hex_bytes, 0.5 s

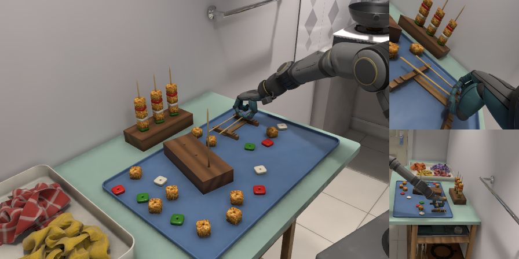R 127 554 992, -21 98 1, -71 -16 68, 0, tips 15 31 90, 17 42 92, 6 37 57. Base. Camera 578, -2 51 86, 100 5 0

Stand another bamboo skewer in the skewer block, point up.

80880C7A3800800800FED800800800800800800800800800800800800
